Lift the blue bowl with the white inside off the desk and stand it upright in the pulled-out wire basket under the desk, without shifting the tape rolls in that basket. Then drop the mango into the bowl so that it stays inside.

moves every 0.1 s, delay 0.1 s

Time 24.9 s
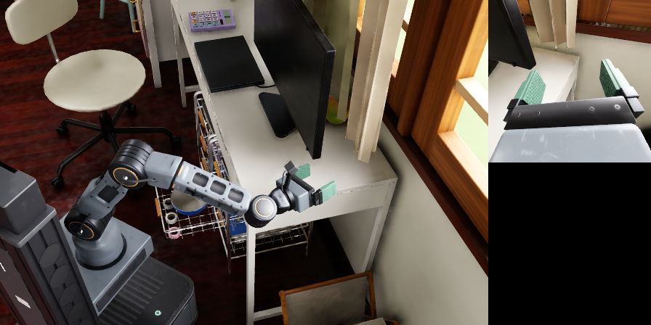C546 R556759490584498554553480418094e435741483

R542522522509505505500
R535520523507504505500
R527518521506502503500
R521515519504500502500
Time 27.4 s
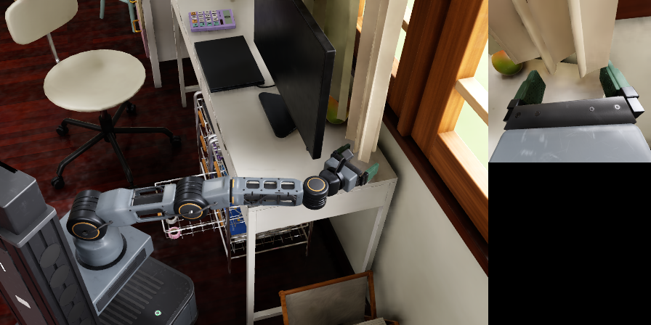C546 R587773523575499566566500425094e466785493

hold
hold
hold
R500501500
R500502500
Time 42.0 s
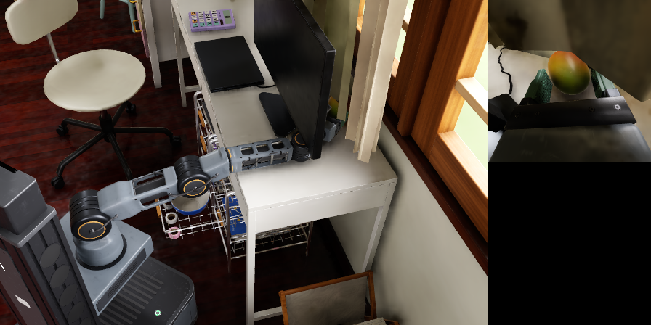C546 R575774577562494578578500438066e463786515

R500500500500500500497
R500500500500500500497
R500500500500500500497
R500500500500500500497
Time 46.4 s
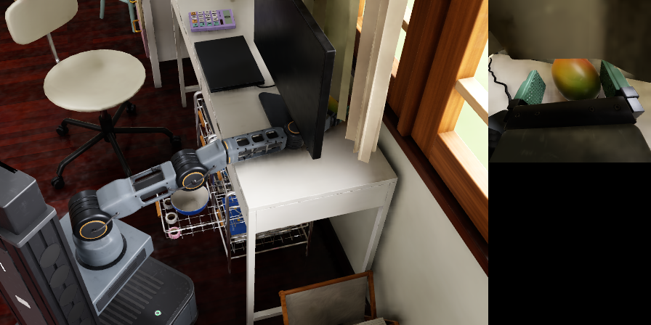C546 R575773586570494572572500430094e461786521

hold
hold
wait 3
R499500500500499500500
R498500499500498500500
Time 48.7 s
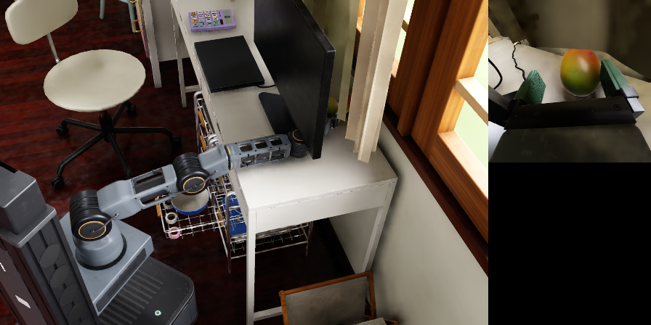C546 R570774584552494585585500447094e463785517

R499500500500499500500
hold
hold
hold
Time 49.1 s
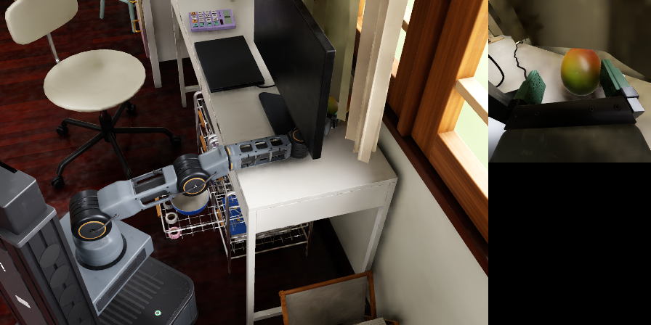C546 R569774584552494585586500448094e463786517

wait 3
R499500500500499500500
R497500499500498500500
R496500499500497500500
R496499499500497500500
R497500499500497500500
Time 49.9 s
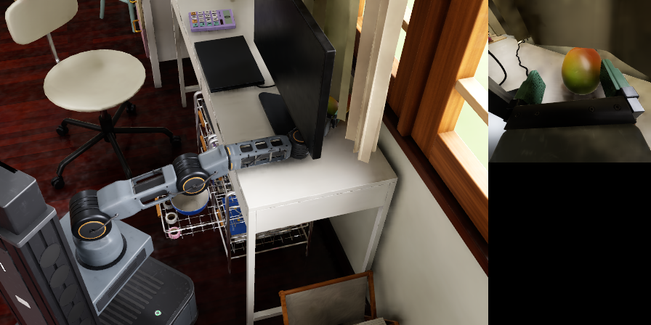C546 R568774583549494587587500451094e463785516

R497500499500497500500
R497500500500497500500
R498500500
hold
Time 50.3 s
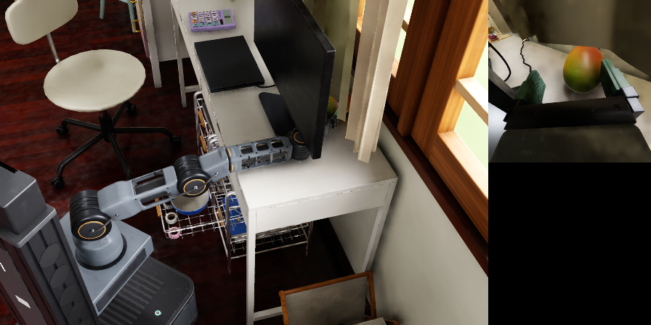C546 R567774583546494589589500454094e463786516

R499500500
hold
R501500500
R503500500500502500500
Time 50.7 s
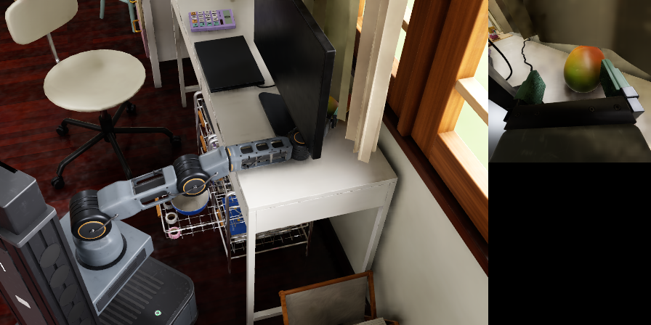C546 R567773583545494589589499454094e463786516

R506501499500504500500
R507499500500506500500
R509501501500507501500
R507499502500507500500
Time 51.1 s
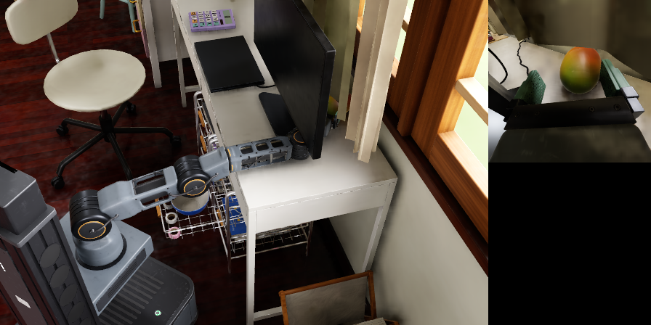C546 R569774583551494586586500449094e463786517

R508501502500507500500
R507500503500508500500
R507500504500508500500
R506499505500507500500
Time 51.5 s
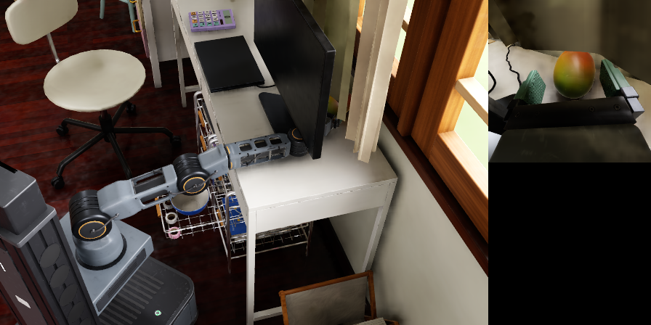C546 R573774584560495580580500440094e462785519

R506501505500507500500
R505500505500507500500
R503499505500506500500
R502500504500505500500
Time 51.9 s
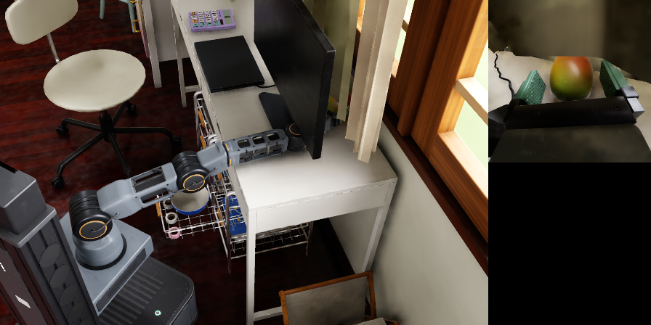C546 R575774586568495573573500432094e462786521

R501499502500504499500
R501500501
R501501501
hold
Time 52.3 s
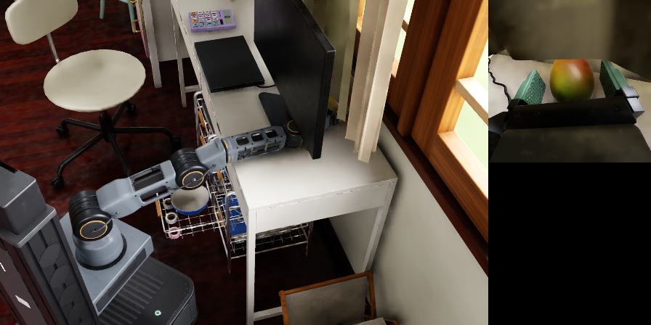C546 R575774587571494570570499429094e461786522

hold
hold
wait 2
R499500501500500500497
hold
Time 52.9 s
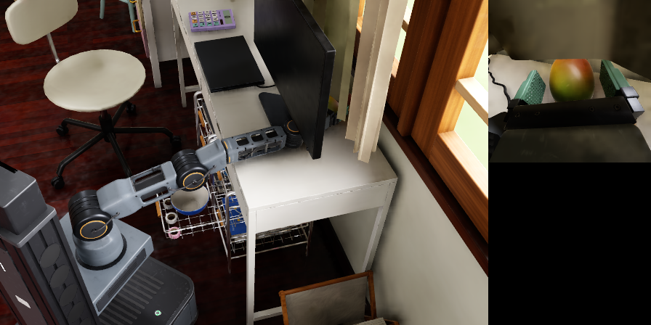C546 R575774587571494570570500429094e461786522

hold
hold
hold
R500500500500500500497
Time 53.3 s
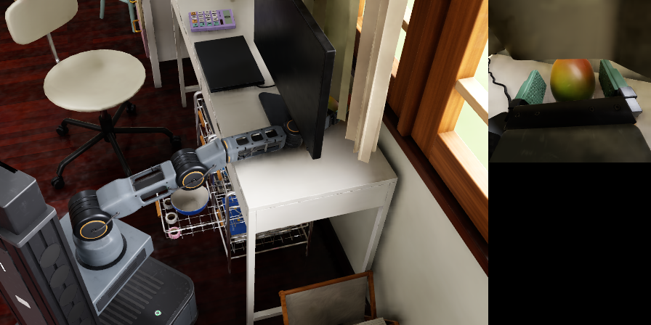C546 R575774587571494570570499429091e461785522

hold
R500500500500500500497
hold
R500500500500500500497
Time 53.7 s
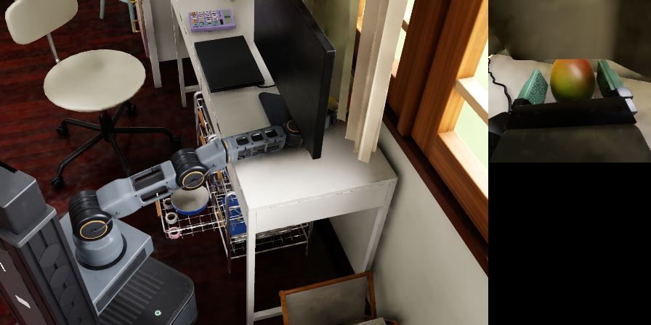C546 R575774587571494570570500429085e461785522

hold
R500500500500500500497
hold
R500500500500500500497
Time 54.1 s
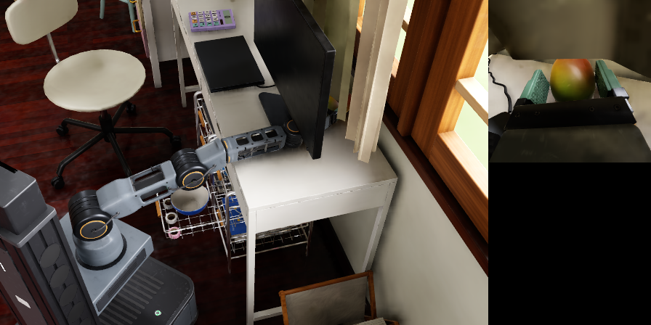C546 R575774587571494570570500429079e461785522

hold
R500500500500500500497
hold
R500500500500500500497
hold
R500500500500500500497
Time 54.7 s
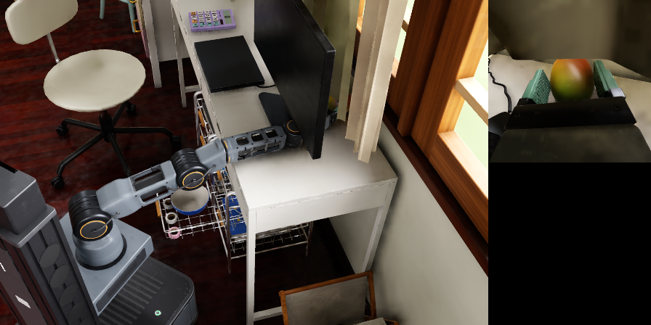C546 R575774587571494570570499429073e461785522

R500500500500500500497
R500500500500500501497
R500500500500500501497
R500500500500500500497
R500500500501500500497
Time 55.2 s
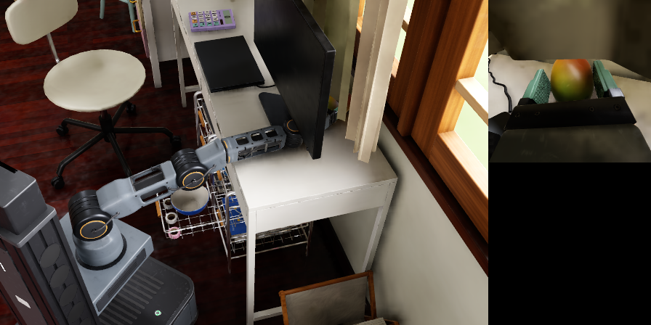C546 R575774587571494570570500429072e461786522

hold
R500500500500500500497
hold
hold
R500500500500500500497
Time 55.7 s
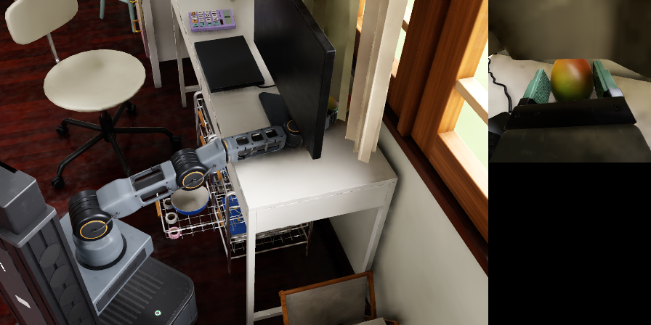C546 R575774587571494570570500429071e461785522

R500500499
R501500498
R501500496
R502500495
R502500495500499500500
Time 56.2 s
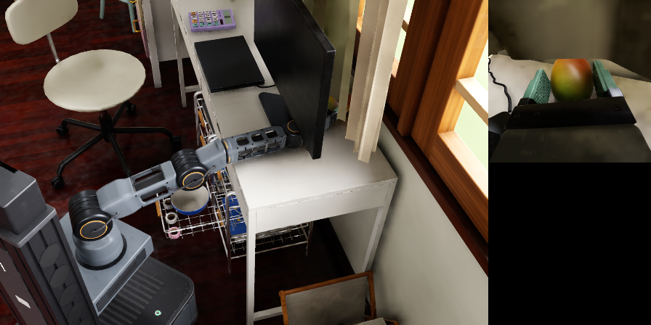C546 R575774587571494570570500429071e461785522

R502500494
R502500494
R502500495
R502500496
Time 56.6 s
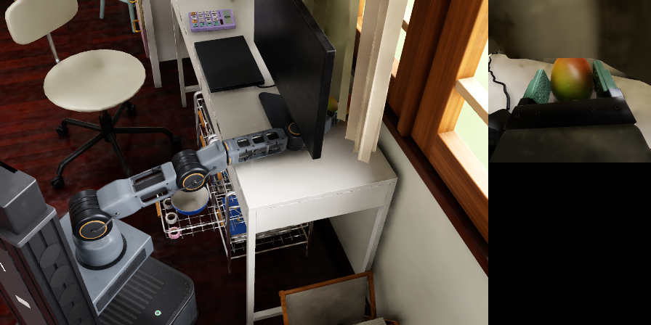C546 R576774584570494571571500430071e462786521

R501500497
R501500498
R501500498
hold
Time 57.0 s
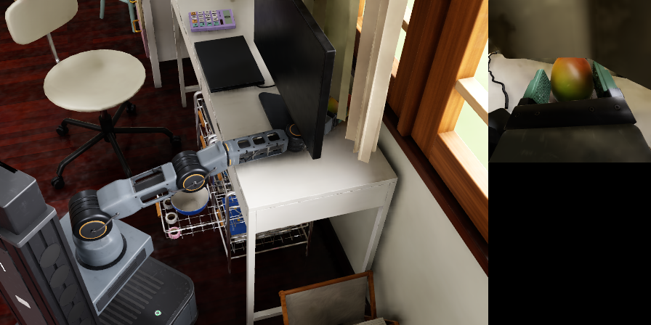C546 R576774583570494571571500430071e462786520

hold
hold
hold
R500500499500500500497
R500500498
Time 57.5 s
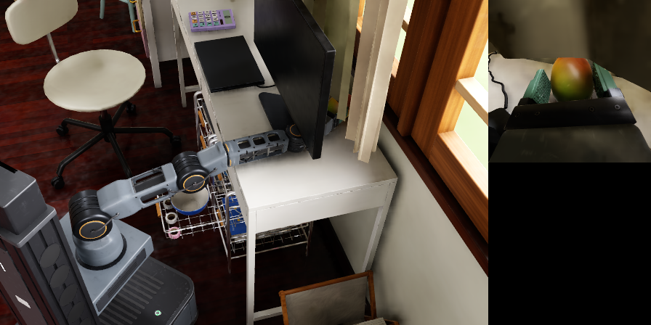C546 R577774583570494571571500430071e462786520

R501500496500499500500
R501500494
R502500491500499500500
R502500489500499500500
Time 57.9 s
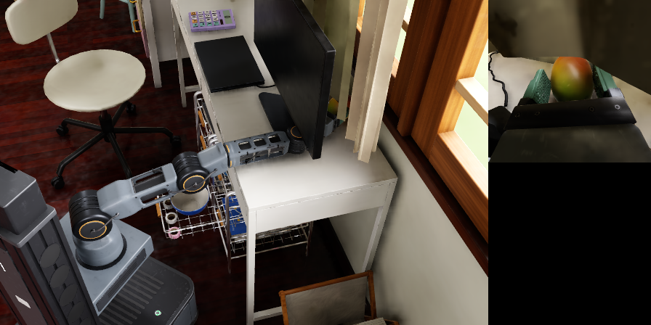C546 R577774580569494572572500431071e462785519

R502500488500498500500
R502500486500498500500
R503500485500497500500
R502500484500497500500
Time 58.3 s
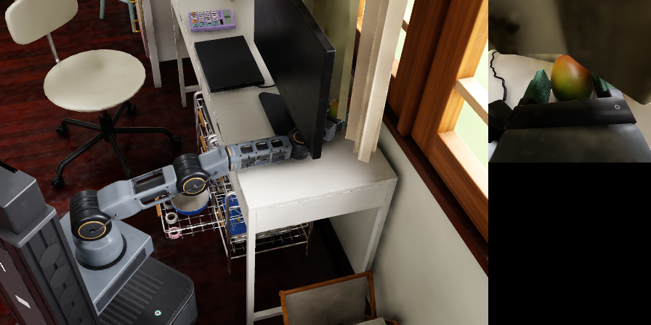C546 R578774575566494575575500434071e463786515

R502500484500498500497
R502500484500498500500
R501500485500498500497
R501500485500498500500
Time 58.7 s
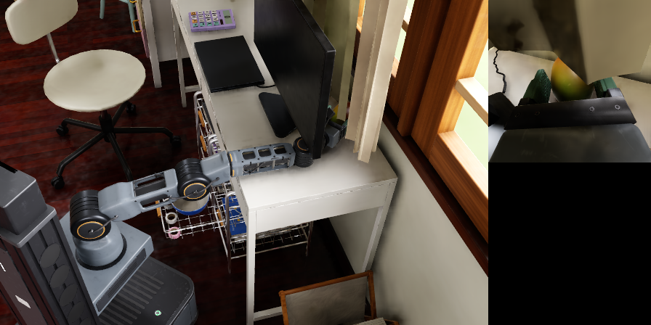C546 R578774569563494577577500436071e464785512

R502500483500498500500
R502500484
R501500484500499500500
R501500484500499500497
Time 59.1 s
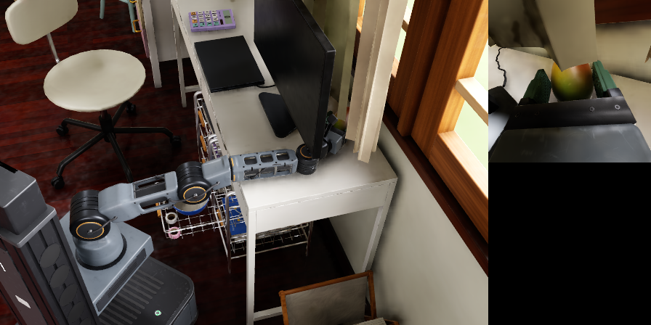C546 R579774563562494578579500438071e465786509

R501500484499499500500
R502500484499499500500
R502500484
R502500484
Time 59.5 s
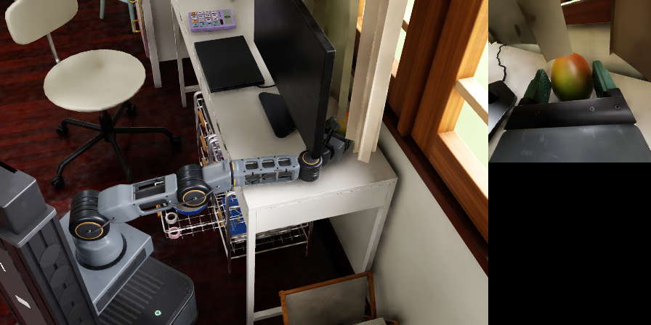C546 R579774556560494580580500440070e465785506

R502500484500500500497
R502500484
R502500484
R502499483
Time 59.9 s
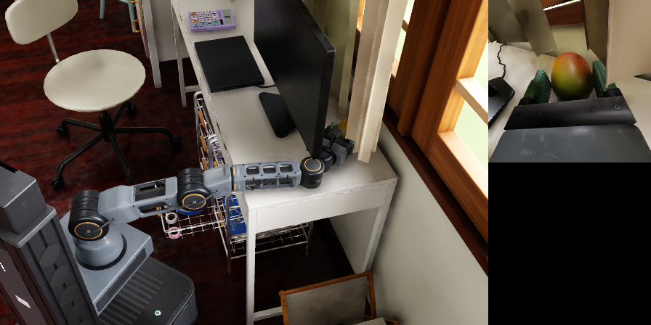C546 R580774548560495580580500440070e466785502

R501499484
R501499484
R501499484
R501500486
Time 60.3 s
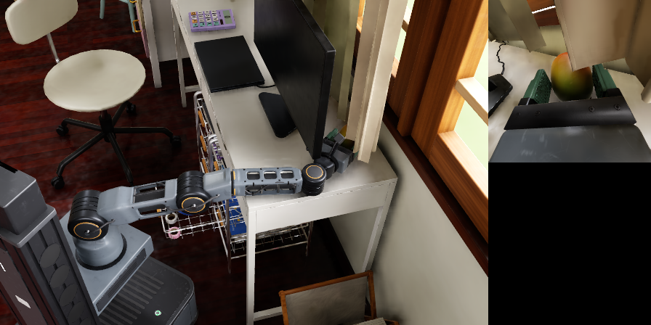C546 R580774542560495580580500440070e466785498

R501500487501500499497
R501500487
R501500489500500500500
R501500490500500500497
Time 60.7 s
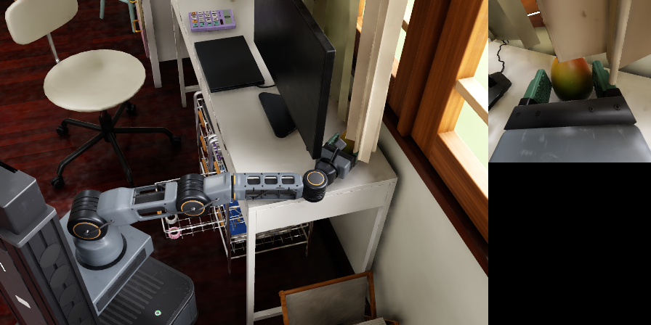C546 R580774537560494580580500440070e466785497

R500500491
R500500492
R500500494500501500497
R500500496
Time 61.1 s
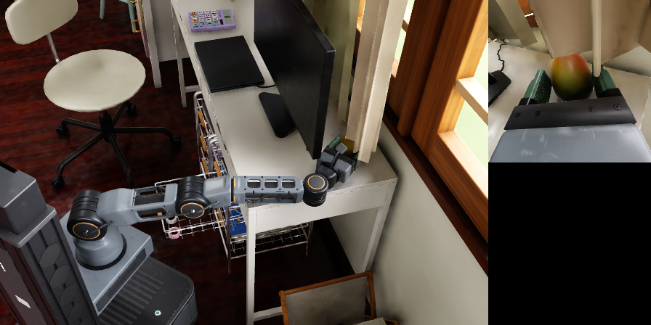C546 R580774534560494580580500440070e466785495

R500500497
R501500498500500500497
hold
hold
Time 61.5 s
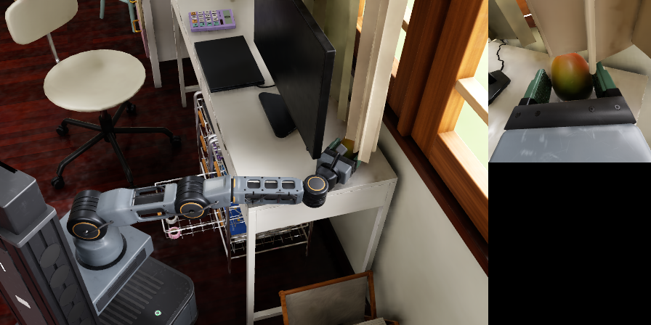C546 R581774533560494580580500440069e466785494

hold
R500500500500500500524
hold
hold
hold
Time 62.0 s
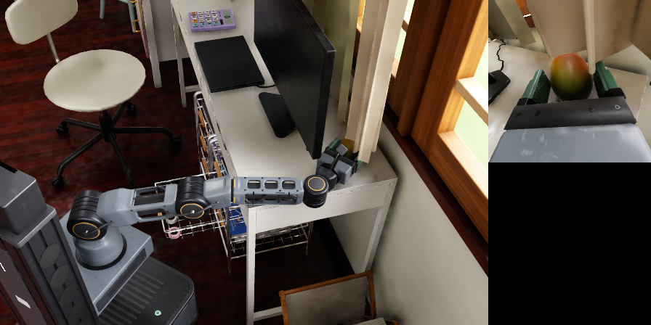C546 R581774533560494580580500440083e466785494

hold
hold
R500500501
R501500502
R502500504500501500500
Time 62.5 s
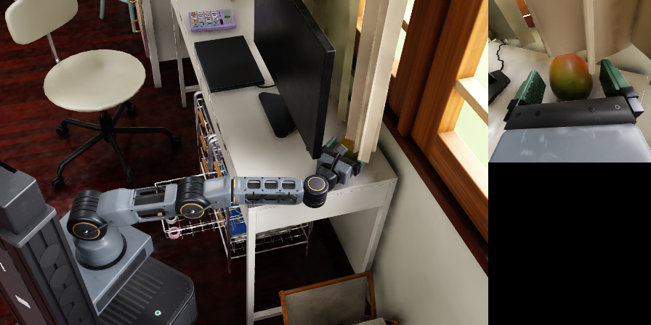C546 R581774533560494580580500440093e466785494

R503500506500502500500
R502500506500503500500
R502500504
hold
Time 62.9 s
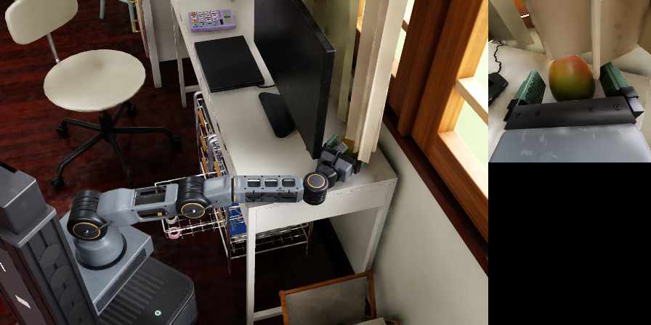C546 R582774535562494578578500438093e466785495

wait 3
R500500500
hold
hold
R500500501
R501500503
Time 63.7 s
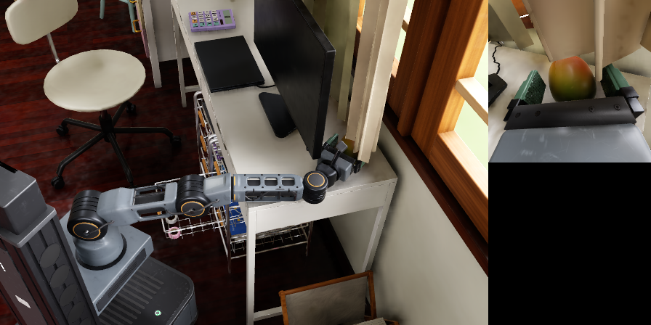C546 R582774535563494578578500437093e466785496

R501500505500501500500
R502500505500502500500
R502500506500502500500
R503500505500502500500
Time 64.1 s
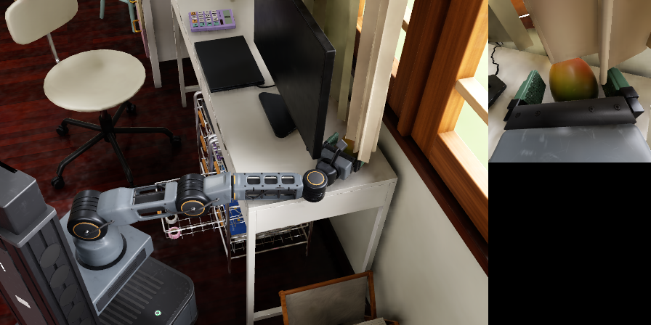C546 R582774537564494576577500436093e466785497

hold
R501500501500501500500
hold
R500499501500500500497
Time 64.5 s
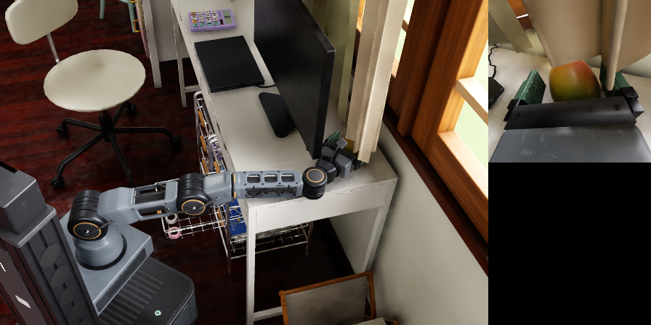C546 R583774538566494575575500434093e466785498

R500500500500500500500
hold
hold
R500500500500500500497
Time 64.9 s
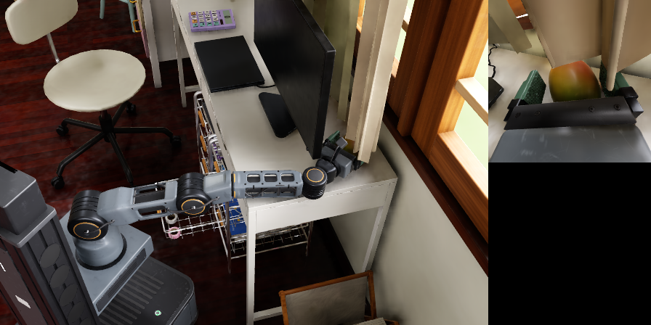C546 R583774538566494575575500434090e466785498

hold
R500500500500500500497
hold
R500500501500500500497
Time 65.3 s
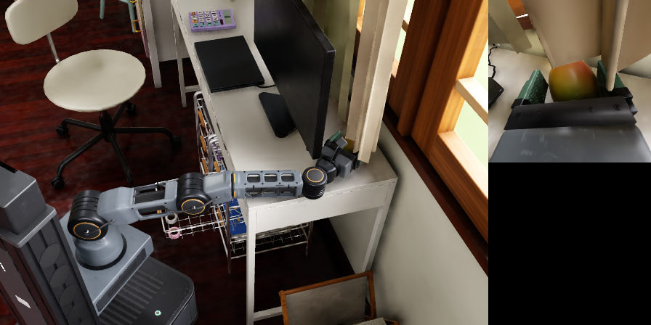C546 R583774538566494575575500434084e466785498

hold
R500500501500500500497
hold
R500500500500500500497
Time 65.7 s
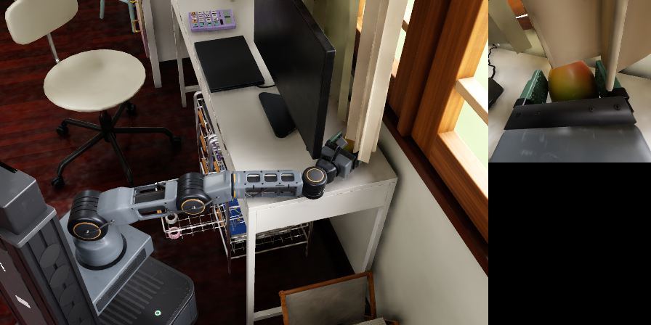C546 R583773538566494575575500434078e466785498

hold
R500500500500500500497
R500500500500500500497
R500500500500500500497
hold
R500500500501500500497
hold
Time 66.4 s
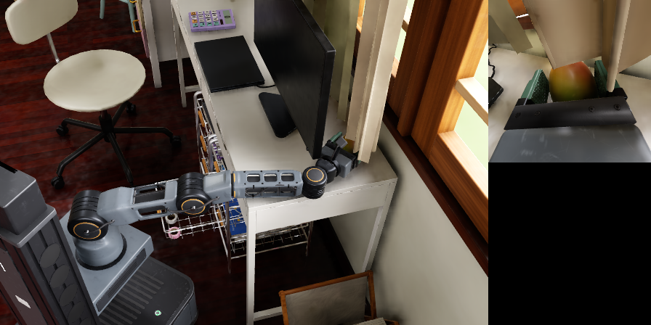C546 R583773538566494575575499434076e466785498

hold
R500501501500500500497
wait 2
R500501499
R500501497500499501500
R499501493
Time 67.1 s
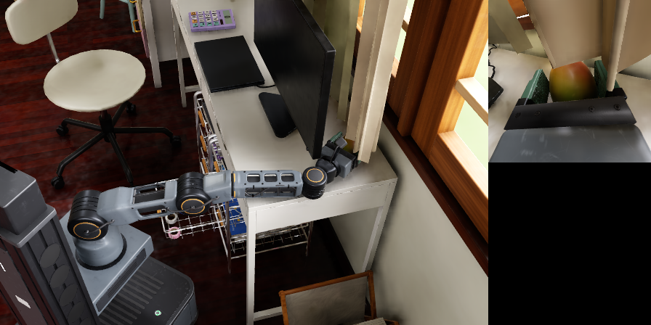C546 R583773538565494576576499435075e466786498

R498501490500499501497
R496500487500498500500
R495500486500498500497
R493500485500498500500
